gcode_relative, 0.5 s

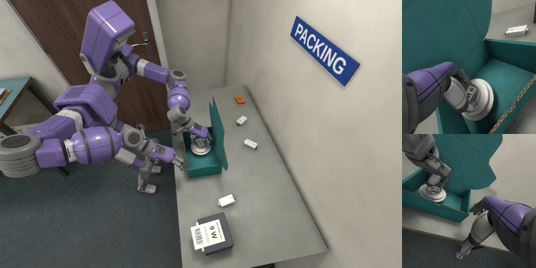R 415 -312 139, 0 0 -100, 100 0 0, 96, tips 15 -12 123, 21 106 124, 4 106 125, -13 107 122. L 535 -145 59, 0 0 -100, -100 5 0, 46, tips 15 -15 124, 21 -77 125, 4 -77 126, -12 -71 122. Base. Camera 621 -700 848, -9 62 -78, 99 10 -4

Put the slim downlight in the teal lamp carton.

T2 G91 G1 X0.1 Y-0.1 Z-22.2 A0.0 B0.0 C0.0 S50.6
T2 M100 (thumb) -0.8 25.6 4.3
T2 M100 (index) 0.4 -14.3 2.1
T2 M100 (middle) -0.6 -12.5 2.4
T2 M100 (ring) 0.0 -3.2 0.0
